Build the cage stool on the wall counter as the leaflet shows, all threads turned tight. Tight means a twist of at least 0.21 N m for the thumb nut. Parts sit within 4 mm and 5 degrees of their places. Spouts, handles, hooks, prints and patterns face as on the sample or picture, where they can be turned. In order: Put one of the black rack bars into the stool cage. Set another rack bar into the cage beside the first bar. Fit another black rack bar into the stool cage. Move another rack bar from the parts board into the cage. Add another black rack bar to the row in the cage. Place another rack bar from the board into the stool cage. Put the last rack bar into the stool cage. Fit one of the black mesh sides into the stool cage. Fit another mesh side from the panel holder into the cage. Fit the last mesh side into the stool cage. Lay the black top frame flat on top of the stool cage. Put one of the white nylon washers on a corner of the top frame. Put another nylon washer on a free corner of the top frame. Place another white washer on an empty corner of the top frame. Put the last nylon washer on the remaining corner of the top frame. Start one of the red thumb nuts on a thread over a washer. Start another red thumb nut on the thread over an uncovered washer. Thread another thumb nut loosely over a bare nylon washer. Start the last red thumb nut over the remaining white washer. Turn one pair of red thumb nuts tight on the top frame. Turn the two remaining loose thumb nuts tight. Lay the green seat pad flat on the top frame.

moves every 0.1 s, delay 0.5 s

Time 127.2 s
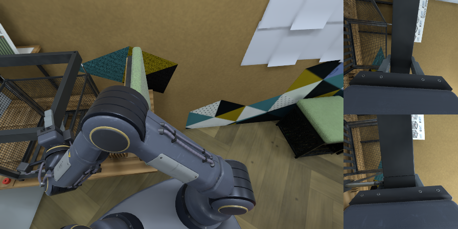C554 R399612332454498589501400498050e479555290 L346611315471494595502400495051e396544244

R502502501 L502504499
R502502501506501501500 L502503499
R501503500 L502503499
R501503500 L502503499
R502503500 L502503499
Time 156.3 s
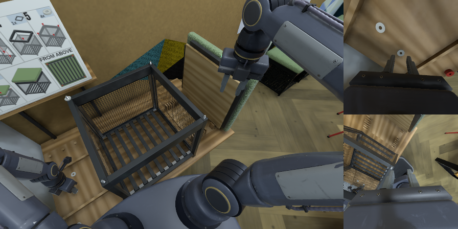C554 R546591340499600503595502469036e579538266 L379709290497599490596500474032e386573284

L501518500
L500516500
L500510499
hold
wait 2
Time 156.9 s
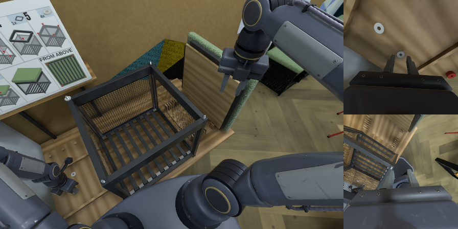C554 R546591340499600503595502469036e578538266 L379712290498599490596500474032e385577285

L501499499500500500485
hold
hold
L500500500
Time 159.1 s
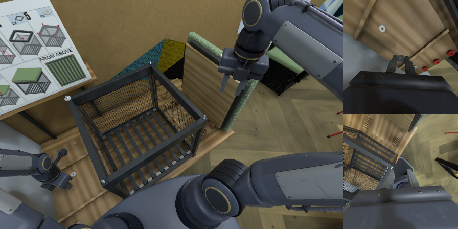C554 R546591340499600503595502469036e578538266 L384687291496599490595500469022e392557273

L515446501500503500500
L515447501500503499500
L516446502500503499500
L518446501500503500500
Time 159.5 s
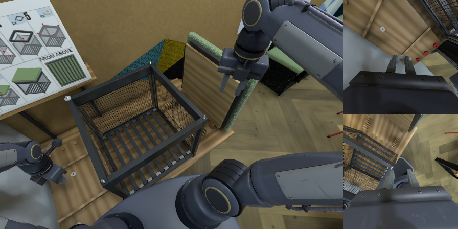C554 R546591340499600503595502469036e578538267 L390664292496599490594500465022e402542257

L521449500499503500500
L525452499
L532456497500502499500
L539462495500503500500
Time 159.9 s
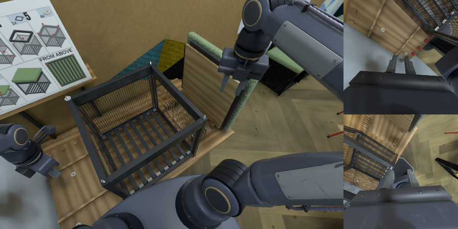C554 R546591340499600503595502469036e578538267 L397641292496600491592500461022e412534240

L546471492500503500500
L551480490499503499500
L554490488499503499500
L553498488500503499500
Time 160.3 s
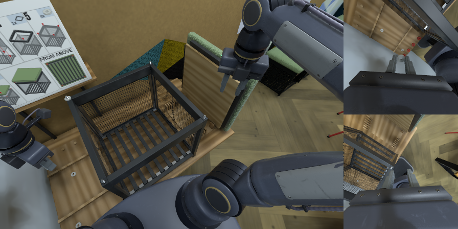C554 R546591340499600503595502469036e578538267 L407620292495599491591500457022e418533227

L550506489500503499500
L546511490
L536513492500501499500
L525512495
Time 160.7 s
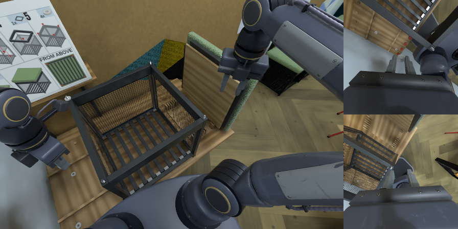C554 R546591340499600503595502469036e578538267 L427608289495599491588500453022e420534218

L513510498
L504507499
L500504500500500500500
hold
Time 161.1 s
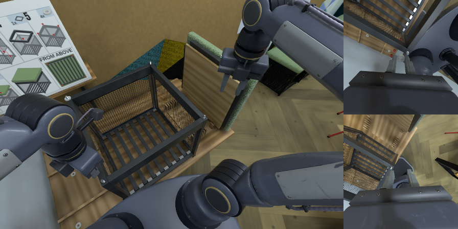C554 R546591340499600503595502469036e578538267 L447611284494599491587501450022e418534220

L500501500
hold
hold
hold
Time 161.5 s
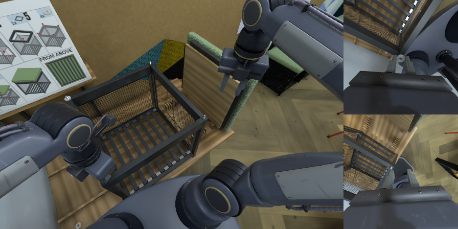C554 R546591340499600503595502469036e578538267 L452615283495599491586500450022e418533223

hold
L499500499
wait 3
L499501498
L498502496
L497502495
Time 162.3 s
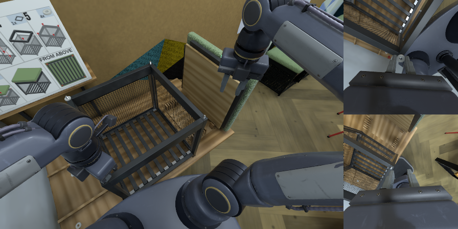C554 R546591340499600503595502469036e578538267 L452615283495599491586500450022e418533224

L497501495
L497502495
L497503496
L497504497
L498505498
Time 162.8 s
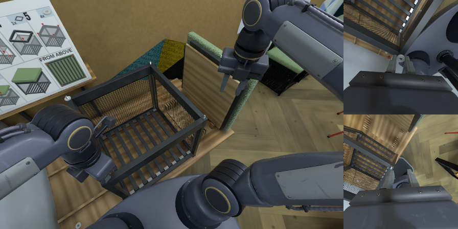C554 R546591340499600503595502469036e578538267 L451616282495599491586500450022e418533223

L500505499
L500504500
L500503500
L500504499
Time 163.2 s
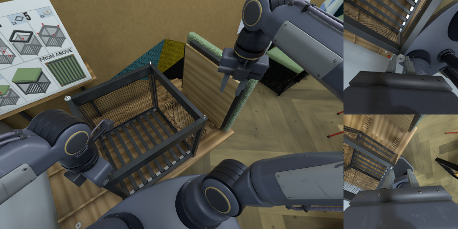C554 R546591340499600503595502469036e578538267 L450617281495599491586500450022e418534221

L500505499
L500506499
L500506499
L500505499
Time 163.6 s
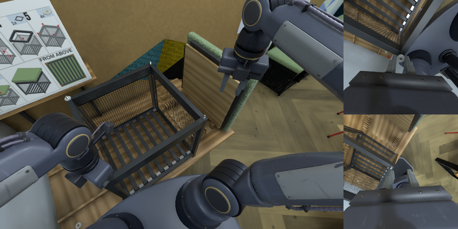C554 R546591340499600503595502469036e578538267 L450619280495599491586500450022e418534221

hold
hold
L500500500500500500510
L500499500
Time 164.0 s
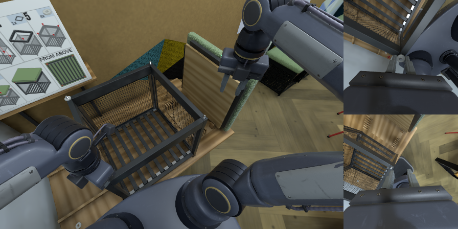C554 R546591340499600503595502469036e578538267 L450621280495599491586500450022e418533222

hold
L499499499
L499497499
L497487500
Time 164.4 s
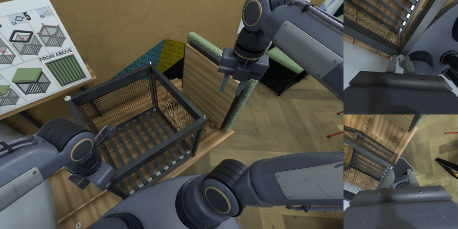C554 R546591340499600503595502469036e578538267 L450623280495599491586500450022e418533223

L493476503
L481470509
L468471515501499499500
L458479520502498499500
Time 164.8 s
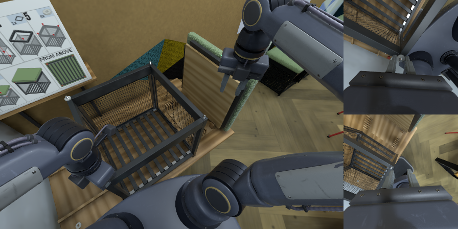C554 R546591340499600503595502469036e578538267 L450622280495599491586500450022e418533223

L452489523
L449495525501499500500
L449499524502499500500
L449505523502499500500
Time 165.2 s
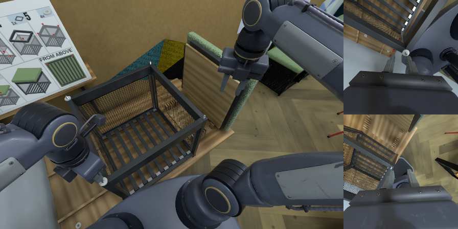C554 R546591340499600503595502469036e578538267 L444612283495600491587500450032e418534219

L451513522502498500500
L453522520502498500500
L457530518502499500500
L462539514502499500500
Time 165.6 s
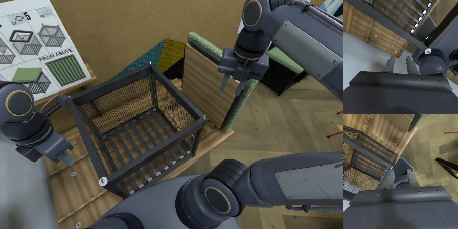C554 R546591340499600503595502469036e578538267 L424607293497600493588500452032e419533220

L469546511502499500500
L476550507502499500500
L480552505502498499500
L483554503502498499500
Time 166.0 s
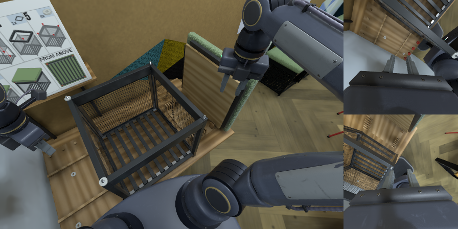C554 R546591340499600503595502469036e578538267 L403614303498600496589500454032e417533230

L484554502502499500500
L484555502502499500500
L485553502
L484554502
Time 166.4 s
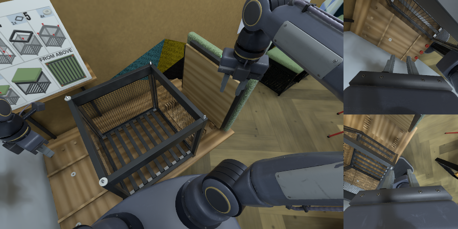C554 R546591340499600503595502469036e578538267 L390634307499600497589500455032e411535242

L484553502
L484554501
L484553501
L484553501
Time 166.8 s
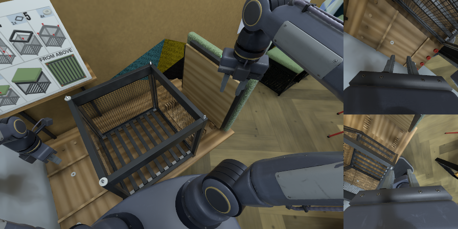C554 R546591340499600503595502469036e578538267 L383657308500600499590500457032e403541255

L485550502
L488545501
L491537501
L495529500
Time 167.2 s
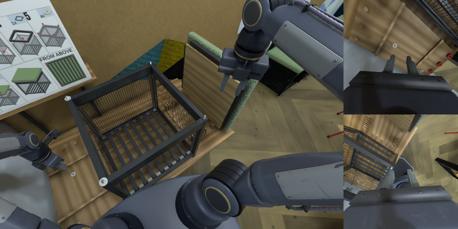C554 R546591340499600503595502469036e578538266 L376681309500600499590499457032e393554269

L497522500
L499512499
hold
hold
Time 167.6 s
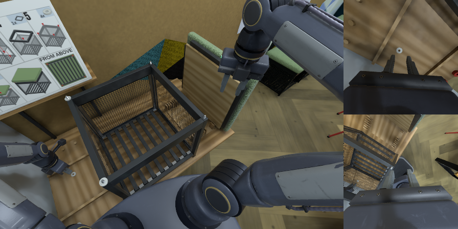C554 R546591340499600503595502469036e579538266 L370701310500600499590499457032e384570278

hold
hold
hold
hold
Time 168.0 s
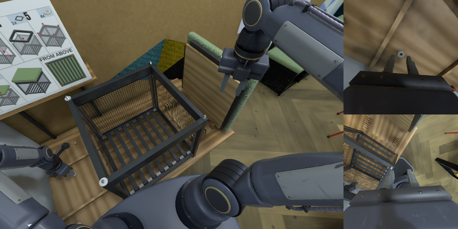C554 R546591339499600503595502469036e579538266 L369710310500600500590500457032e381579282

L501498500
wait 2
L500500499
L500501499
L501508499
L502515499
L501518499
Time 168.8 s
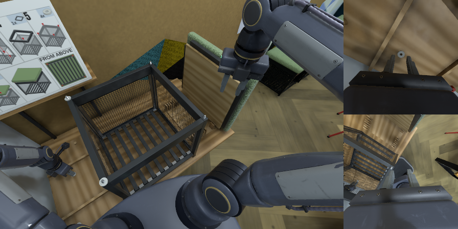C554 R546591340499600503595502469036e579538266 L369709311500600500590500457032e382579282

L501516499
L500509499
L500503499
hold
hold
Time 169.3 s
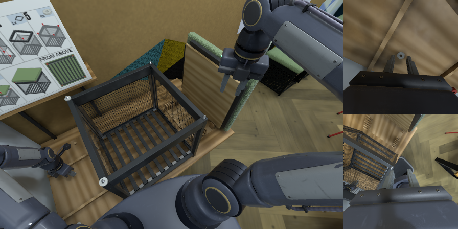C554 R546591340499600503595502469036e579538266 L369713310500600500590500457032e381581283

L501499500500500500485
hold
hold
hold
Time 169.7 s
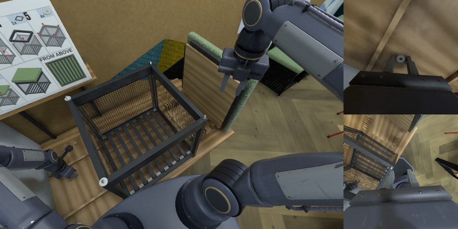C554 R546591340499600503595502469036e579538266 L369717310500600500590500457032e380585284

L500500499
hold
L500500499500500500494
hold
hold
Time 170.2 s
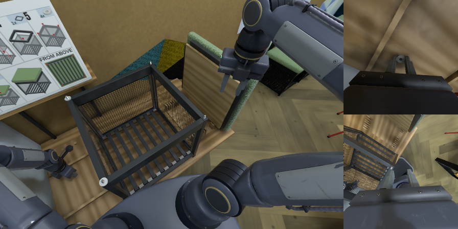C554 R546591340499600503595502469036e579538266 L370717311500600500590500457023e380585285

L501488499
L501475499
L502462501
L504453502
L506449504
L509448505
L510447506500499500500
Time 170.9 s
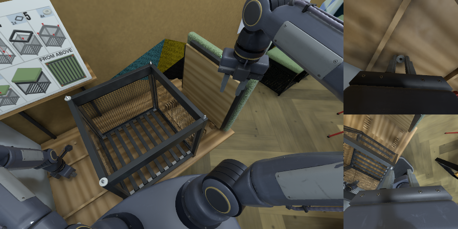C554 R546591340499600503595502469036e579538266 L370714310500600500590500457022e381584284

L510448506500496500500
L510447506500491500500
L510448506500487499500
L510447506500484499500
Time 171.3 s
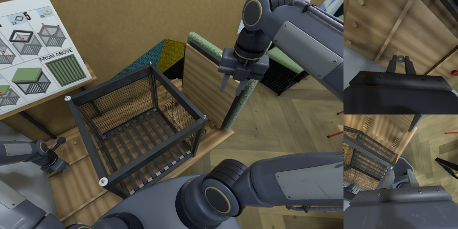C554 R546591340499600503595502469036e579538266 L371694312500600500590500457022e385569278

L510448506500484500500
L510448506500484500500
L509448506500483500500
L509447506500483500500
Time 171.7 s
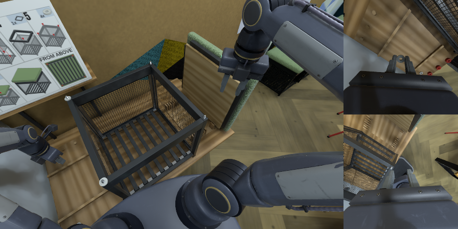C554 R546591340499600503595502469036e579538266 L376672315499600500594501466022e393554270

L510447506499483500500
L510447506499483499500
L510449506500484499500
L509451505500485500500
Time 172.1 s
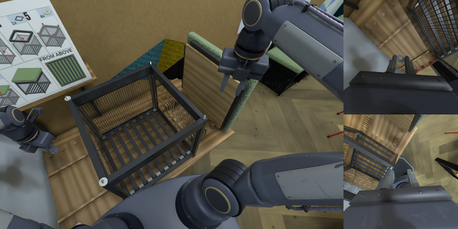C554 R546591340499600503595502469036e578538266 L380650317500600501599500489022e402543261

L510453505500486500500
L510464506500489500500
L509476506500493500500
L506489503
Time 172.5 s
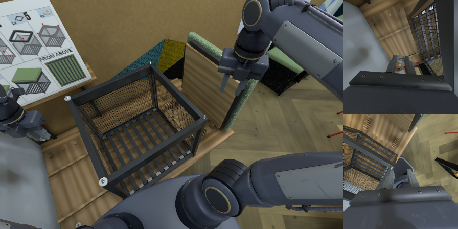C554 R546591340499600503595502469036e578538267 L384627320500600500599500514022e409538254

hold
L500500499
hold
hold
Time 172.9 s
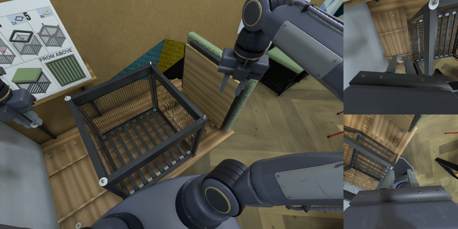C554 R546591340499600503595502469036e578538267 L388609323500600500595500532022e412535251

hold
hold
L500500499
hold
L500500498
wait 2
B500497501
B502489505
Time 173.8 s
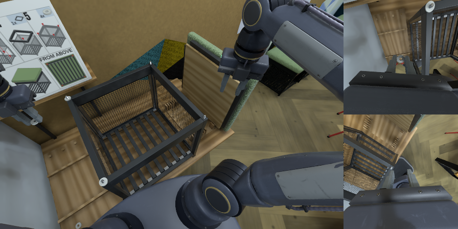C554 R546591340499600503595502469036e578538266 L389608324500600500594500533022e413535251

B504478510
B506465515
B508455519
B510447523
B512440526
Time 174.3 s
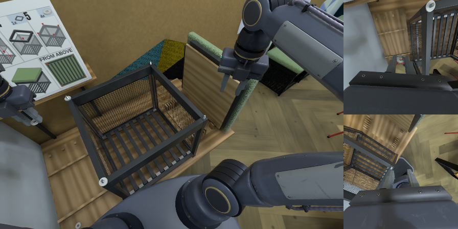C554 R546591340499600503595502469036e579538266 L389608324500600500594500533022e413535251

B513436528
B513435529
B512436528
B511439526
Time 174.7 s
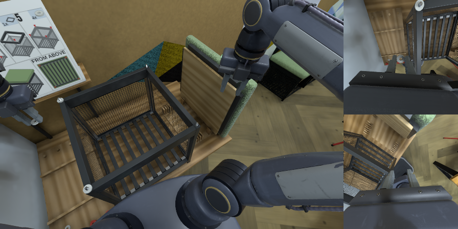C554 R547591340499600503595502469036e576538265 L389608324500600500594500533022e411535250

B511444525
B509452522
B508460518
B505472512
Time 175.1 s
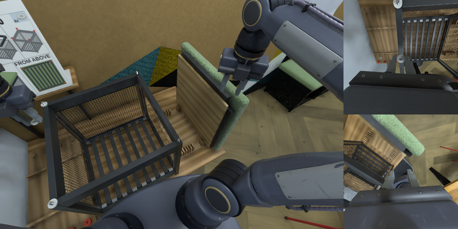C554 R546591340499600503595502469036e575538264 L389608324500600500594500533022e410535250

B503484507
hold
hold
hold
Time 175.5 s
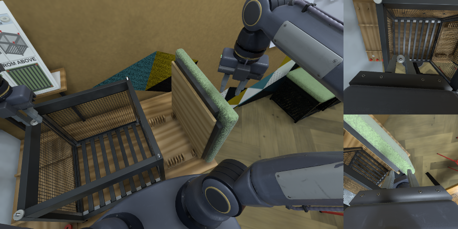C554 R546591340499600503595502469036e576538264 L388608324500600500594500533022e410535250

hold
hold
hold
hold
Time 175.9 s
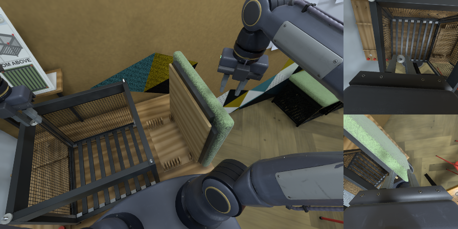C554 R546591339499600503595502469036e578538266 L388608323500600500594500533022e412535250

L511500495
L524500492500502500500
L538499489500508500500
L546500487500513500500
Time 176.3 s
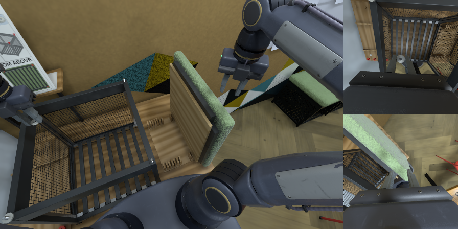C554 R546591340499600503595502469036e578538266 L389608324500600500594500533022e413535251

L551500486500516500500
L552501486500517500500
L552501486500517499500
L553501486500517499500
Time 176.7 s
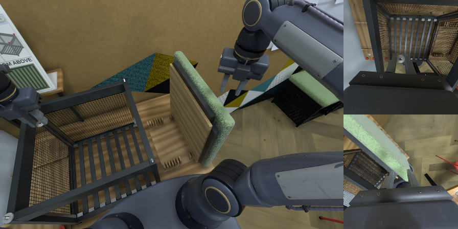C554 R546591340499600503595502469036e578538266 L395608322500600500595500531022e414534248

L552500486500517500500
L553500485500518500500
L553501485500518499500
L553501486500518499500
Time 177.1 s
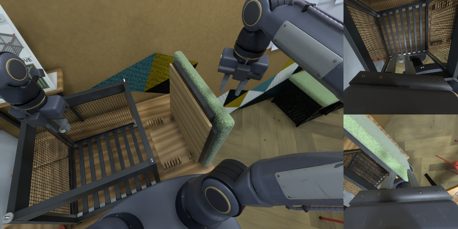C554 R546591340499600503595502469036e578538267 L417609316499600500600501508022e417532241

L552501486499518500500
L552501486499517500500
L553501486500517499500
L551501487500517499500
